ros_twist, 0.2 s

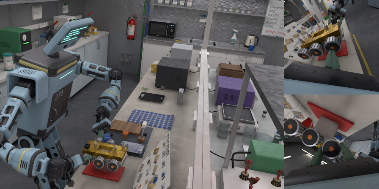R 402 -389 118, 27 91 -33, -77 -1 -64, 54. L 406 -175 115, 25 -91 -33, -77 2 -64, 0. Base. Camera 846 -1487 953, -16 92 -37, 98 20 9

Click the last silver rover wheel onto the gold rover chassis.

right_twist: {linear: {x: 0.000, y: 0.000, z: 0.000}, angular: {x: 0.00, y: 0.00, z: 0.00}}
right_gripper: {position: 0.044}
left_twist: {linear: {x: 0.000, y: 0.000, z: 0.000}, angular: {x: 0.00, y: 0.00, z: 0.00}}
left_gripper: {position: 0.000}
cmd_vel: {linear: {x: 0.000, y: 0.000}, angular: {z: 0.00}}
